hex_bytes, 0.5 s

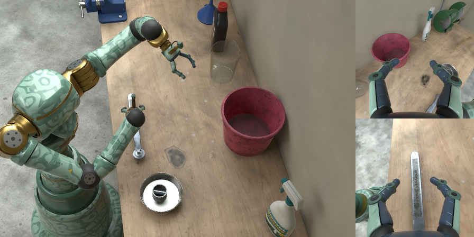R -118 1478 1049, -12 67 73, 99 0 16, 45, tips 0 -28 96, 0 28 97. L 73 1187 991, 69 53 -49, -58 0 -81, 46, tips 0 28 96, 0 -28 97. Camera 1567, 3 83 56, 100 -3 0

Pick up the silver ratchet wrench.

615801A8B80A7F27E17E88007E180180083480280080080080080080071F800800800800800800
